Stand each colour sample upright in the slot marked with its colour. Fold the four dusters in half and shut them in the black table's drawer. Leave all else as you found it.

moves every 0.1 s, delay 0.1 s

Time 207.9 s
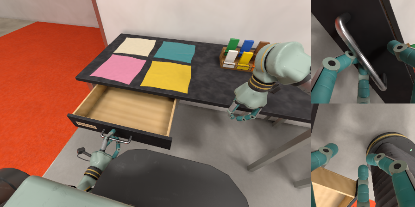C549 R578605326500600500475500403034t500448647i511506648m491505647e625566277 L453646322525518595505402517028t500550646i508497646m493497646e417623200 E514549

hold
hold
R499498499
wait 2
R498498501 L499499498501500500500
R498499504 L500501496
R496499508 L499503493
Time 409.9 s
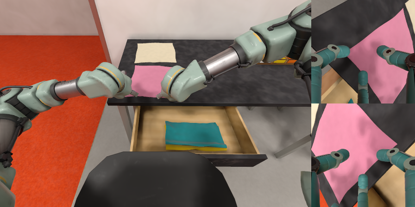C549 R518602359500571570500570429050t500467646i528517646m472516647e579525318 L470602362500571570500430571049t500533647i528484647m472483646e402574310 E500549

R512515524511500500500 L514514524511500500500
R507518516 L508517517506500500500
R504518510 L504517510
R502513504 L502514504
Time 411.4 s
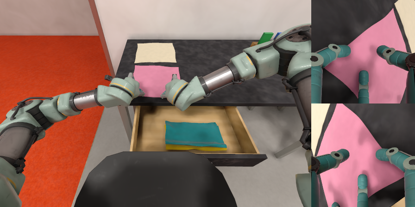C549 R522610368500561579500579439049t500467646i528515646m472515646e582537320 L474610371500561579500421561048t500533647i528485646m472485646e407585309 E500549

R501501487 L500500483i501495501m499496501
R501500483498500500500m499504501 L500500479498500500500m499495501
R500500480498500500500i502505501 L501500476i502495501
R500500480i502506501 L501501476497500500500i502494501
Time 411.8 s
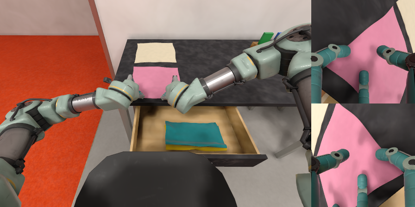C549 R522610364500562579500579438049t500467646i528515647m471515646e582537319 L474610366500562579500421562049t500533647i528485646m471485647e407586308 E500549

R500501481498500500500m500505501 L501501477m499495500
R500501483 L500501480
R500501486498500500500 L500501483m498494500
R500501488498500500500i502506501 L500501486498500500500i502494501
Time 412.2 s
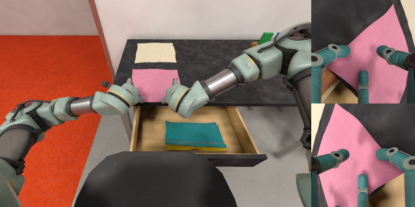C549 R522610359500563578500578437049t500467646i529515647m472515647e582536319 L474610360500563578500422563049t500533647i528485647m472484646e406586308 E500549

R500501491 L500501489
R500501493m499506500 Li502493501
Ri501507500
hold
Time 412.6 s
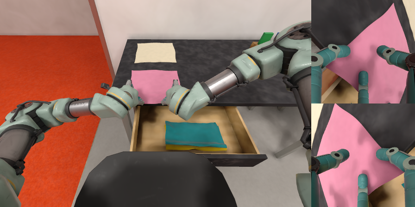C549 R522610358500563577500577437049t500467646i529515647m472516647e582536320 L474610358500564577500423564049t500533647i528485647m471484646e406587308 E500549

Li503492500m499494501
hold
Ri501507501
R500501494 L500501495
R500501492 L499501493
R500501489i501507501m498506501 L499501491
R500502488 L499502490i503493502
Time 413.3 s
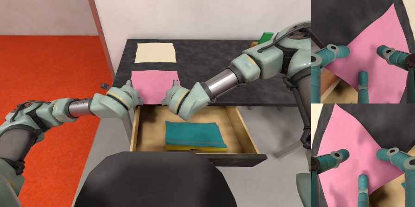C549 R522609357500563577500577437050t500467646i529516647m472516646e581536319 L474609357500564577500423564050t500533647i528484646m471483647e406587307 E500549

R500502489 L500502491
R500501492 L500501492m500495501
R500499494 L500499494
R500496495i502507501 L500496496
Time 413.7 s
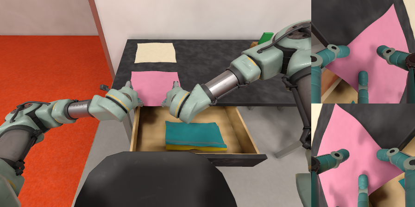C549 R522609355500563578500578437050t500467646i528516647m471517647e581536320 L474609355500563577500423563050t500533647i528484646m471483647e406587307 E500549

R500493496m499505501 L500492497
R500490496 L500490497
R500490494 L500490494m499499500
R500491490i501499500m500498500 L500491490i501500500m500503499
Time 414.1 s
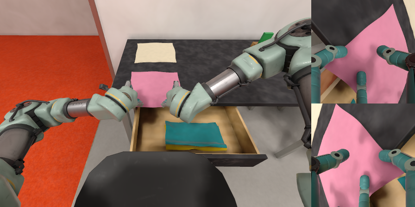C549 R522608354500564577500577436054t500467646i529521647m471521647e581534319 L474608354500564577500423564054t500533647i530479648m471479648e406586308 E500549

R500495483i499495499m501496499 L500495483i498505499m500504499
R500498478i499494499m501495499 L500498478i498506499m500504499
R500503477m501497499 L500503476
R500508479 L501508478
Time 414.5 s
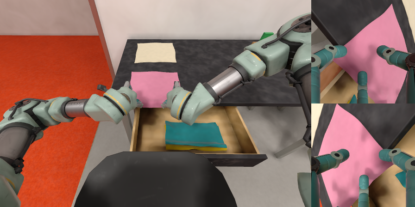C549 R522606350500564577500577436052t500467646i529519647m471518647e580532319 L474606350500564577500423564052t500533647i530481647m471482647e406585308 E500549

R500514483 L501514482
R500519487 L501518486
R500521491 L500520490
R500520495 L500520495
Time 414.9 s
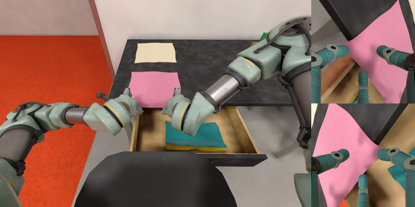C549 R522610344500564577500577436051t500467646i529517647m471517646e577535321 L474610345500564577500423564051t500533647i529483647m471483646e406588307 E500549

R500516500 L500516500
R500511505 L500511505
R500506510 L500505510
R500502514 L500501513
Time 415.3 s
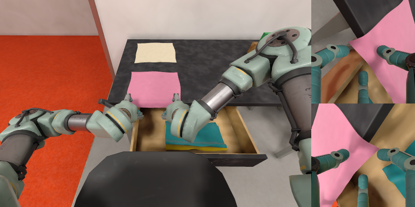C549 R522616344500564577500577436051t500467646i529517647m471517646e576540322 L474616344500564577500423564051t500533647i529483647m471483646e406592305 E500549

R500500514 L501499514
R500499513 L501498512
R500498508 L501498509
R501498505 L500498505
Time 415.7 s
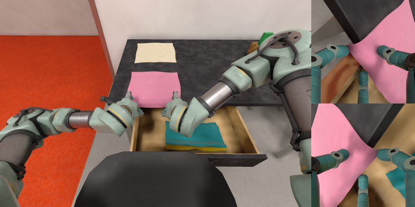C549 R522617348500564577500577436051t500467646i529517647m471517646e577541321 L474617349500564576500424564051t500533647i529483647m471483646e405591305 E500549

hold
hold
R500499499
hold
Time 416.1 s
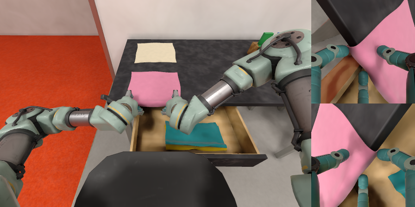C549 R522617350500564577500577436051t500467646i529517647m471517646e578541321 L474617350500564577500423564051t500533647i529483647m471483646e405590305 E500549

hold
hold
hold
R499499499
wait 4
R499498497t500491500i507504500m492504500 L502499498t500508500i507496500m493496500
R498498496t500485500i513507500m487507500 L503499497t500515500i513493500m487492500
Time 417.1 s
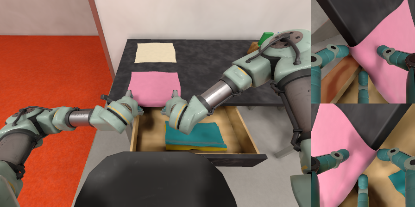C549 R522617350500564577500577436051t500467646i529517647m471517646e578541321 L474617350500564577500423564051t500533647i529483647m471483646e405590305 E500549

R497499495i512507500 L505499496
R497500496m492505500 L505500496
R496501497 L506500497
R496501499 L506501498
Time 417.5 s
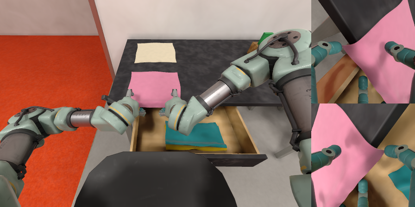C549 R521617349500564577500577436078t500453646i541523647m460523647e577541322 L475617349500564577500423564078t500547647i541477647m459476646e406591306 E500549

R495502500 L506501499
R496502500 L506503500
R497503500 L504503500
R499504501 L502504501
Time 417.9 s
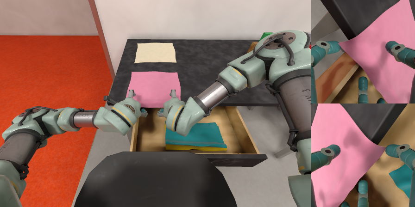C549 R520618349500564577500577436080t500452646i542524647m458524647e575542322 L477618349500564577500423564080t500548647i542476647m458476646e408592306 E500549

R500504502 L501503502
R500503503 L500503503
R500501505 L500501505500501500500
R500500507 L500500506
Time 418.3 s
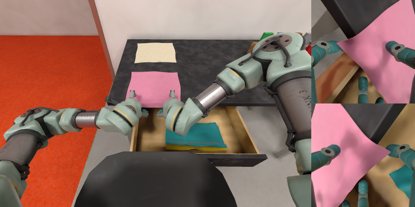C549 R519620350500564577500577436080t500452646i542524647m458524647e575543322 L477620350500564577500423564080t500548647i542476647m458476646e408592306 E500549

R500499507 L500499507
R500499505 L501499505
hold
hold
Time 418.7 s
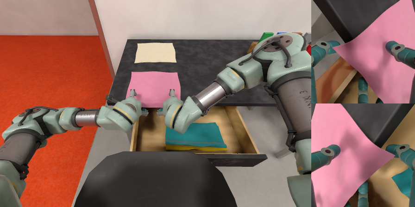C549 R519620352500564577500577436080t500452646i542524647m458524647e575544322 L477620353501564576501424564080t500548647i542476647m458476646e408591306 E500549

hold
L500498499
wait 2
R501497498499501500500t500505500i496498500m504497500 L500497498t500495500i496502500m504503500
R501496497 L499495497500499500500
R502494496t500505500i496497500m504497500 L498494495t500495500i496502500
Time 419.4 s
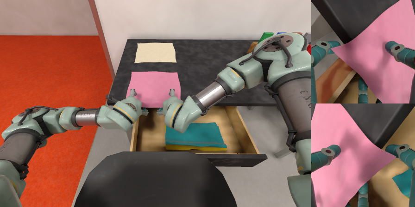C549 R519620353500564576499576436077t500454646i540523647m459523647e575543322 L477620353501564577501423564077t500546647i541477647m459477646e408591306 E500549

R503494495t500505500i496497500m504498500 L498494495t500495500i496503500m504502500
R504494495t500505500i496497500m505498500 L498494494t500495500i496503500m504502500
R504495494i495498500m505498500 L497494495t500495500i495503500m504502500
R504495495t500504500i495498500m504498500 L496494496t500495500i495502500m504502500
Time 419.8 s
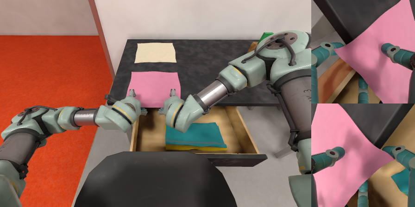C549 R520618351501565576499576435065t500460646i536520647m464521647e576542322 L476618352500564577500423564066t500540647i536480647m464479646e407591306 E500549

R504495496t500505500i495498500m504497500 L496495496t500494500i495502500m504502500
R504495497i496497500m504497500 L497495497t500494500i495503500m504502500
R504495498t500504500i496497500m504497500 L497495497t500494500i495503500m504502500
R504495498t500504500i496497500m505498500 L497494498t500494500i495503500m504502500
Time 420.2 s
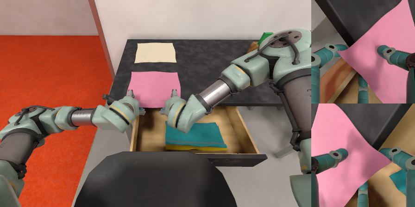C549 R521617350501565576499576435055t500465646i531518647m469518647e577541322 L475617351500564576500424564054t500533647i530482647m468482647e406590306 E500549

R504494498t500504500i495497500m505498500 L496494497t500494500i495503500m504502500
R504494497t500504500i495498500m505498500 L496494497t500494500i495503500m504502500
R504494497t500504500i495497500m504497500 L496495497t500494500i495503500m504502500
R503495497t500504500i495497500m504497500 L497495497t500494500i495503500m504502500
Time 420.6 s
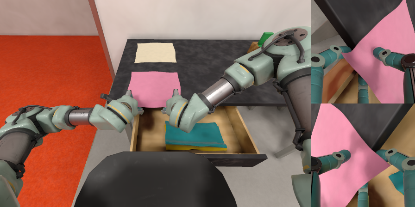C549 R523616350501565576499576435044t500470646i526515647m474515647e578540321 L474616350500564576500424564042t500526647i525486647m472484646e405589306 E500549

R503495497t500504500i495497500m504497500 L497495497t500494500i495503500m504502500
R504495497t500504500i495497500m505497500 L497494497t500494500i495503500m504503500
R504495497t500504500i495497500m505497500 L497494497t500494500i495503500m504503500
R504495498t500504500i495497500m505497500 L497494498t500494500i495503500m504503500
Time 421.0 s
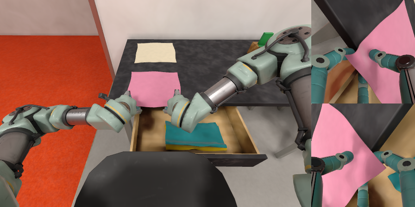C549 R524615349501565576499576435032t500475646i520512647m479512647e580538321 L473615350500564577500423564029t500519647i519489647m477486646e404588305 E500549

R504495498t500504501i495497500m505497500 L497495498t500494500i495503500m504502500
R504495498t500504501i495497500m505497500 L496495498t500494500i495503500m504502500
R504496497t500505500i495497500m505497500 L497496497t500494500i495503500m504502500
R503497497t500506500i495497500m505497500 L498497497t500494500i495503500m504502500
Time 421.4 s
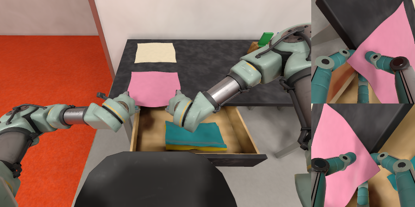C549 R525613349501565576499576435021t500479647i515509647m484509647e581537320 L471613349500564576500424564017t500511647i514492647m481489647e403587305 E500549

R502498497t500506500i495497500m505497500 L499497497t500494499i495503499m504502500
R501498497t500505500i495497500m505497500 Lt500494499i495503499m504502500
Rt500506500i495497500m505497500 L500498497t500494499i495503499m504503500
R500498497t500506499i495496499m505497499 Lm504503500
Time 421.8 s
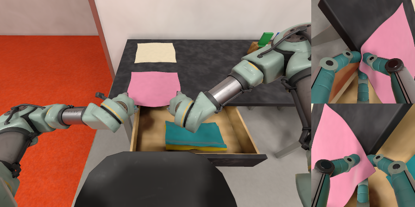C549 R526613348501565576499576435008t500486647i509506647m490506647e582537320 L471613349500564577500423564008t500506647i510493647m485491647e402587305 E500549

R500499497t500506499i494496499m506497499 L501499497t500497499i494504499m504503500
Rt500505500m505497500 L501500497t500499499i498502499m505503500
R500500498t500506499i494496499m505497499 Lm505503499
R500500498t500502499i493496499m506496499 Lm506503499
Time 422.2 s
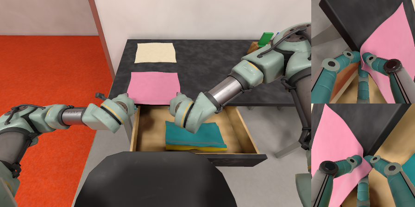C549 R526613348501565576499576435001t500489648i507504648m493504648e581537320 L471613348500564576500424564005t500507648i510493649m489494647e402587305 E500549

Rt500508496i491494495m509495495 L500499498m506503499
Rt500518490i479487484m520488485 Lm506503499
Rt500527483i469482472m530482474 Lt500492496i491506495m508505495
Rt500529481i466480468m532481470 Lt500482490i479513486m520512486
Lt500474483i470519475m530517475
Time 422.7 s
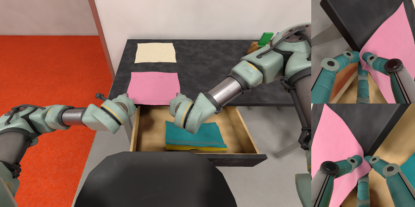C549 R525613348501565576499576435000t500490648i505504649m495504648e581537320 L471613348500564577500423564004t500507648i509494648m491494648e402587305 E500549

Ri467480469 Lt500472481i468520472m532519472
hold
hold
Li476520476
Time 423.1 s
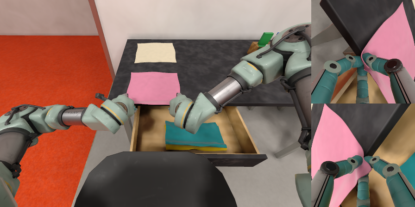C549 R525613348501565576499576435000t500491647i505504648m495504648e581537320 L471613348500564577500423564000t500506647i501493644m492494647e402587305 E500549

Li477519477
hold
Li478518478
hold
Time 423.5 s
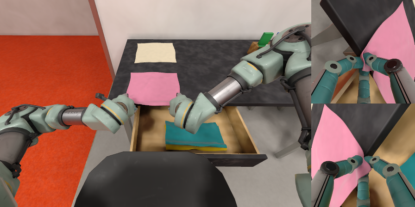C549 R525613348501565576499576435000t500491647i505504648m495504648e581537320 L471613348500565576500424565000t500506648i499495643m491497647e402587305 E500549

hold
Li480519480
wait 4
R500495498 L500495498e501501500
R500490498500499499500 L501490498
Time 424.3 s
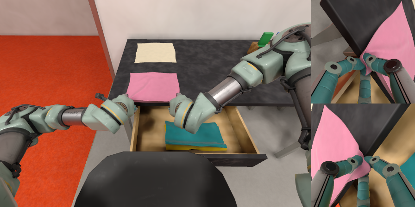C549 R525613348501565576499576435000t500491647i505504648m495504648e581537320 L471613348500564577500423564000t500505647i497494642m490499647e402587305 E500549

R499482497499499499500 L501482498499500500500
R499475497498499499500 L502474498498500500500
R499466497496500500500 L502465497496500500500
R499459497494500500500 L502458496494500501500
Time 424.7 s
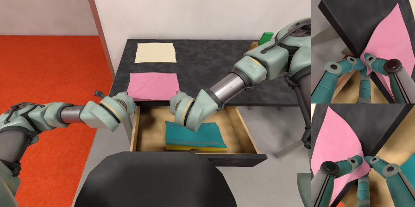C549 R525609347501565576500576435000t500491647i505504648m495504648e582533319 L471609348500565576500424565000t500505647i497494642m490499647e403585306 E500549

R500453496493500501500 L501453496493500501500
R499450496492500501500 L500450496492500501500
R499449495492500500500 L500449495491500500500
R500449495492500500500 L500449495491500500500
